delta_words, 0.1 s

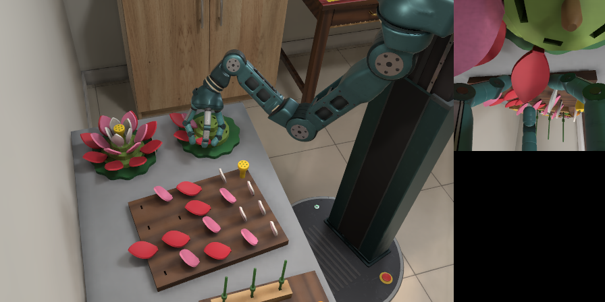R -35 976 934, -7 76 -64, 91 -21 -35, 52, tips 0 -34 153, 31 18 152, -28 16 152. Base. Camera 1057, 2 74 68, 100 -3 0

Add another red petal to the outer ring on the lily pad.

R left 2 down 1 away 1 close 3t500502499i499499500m500500500 B500500500
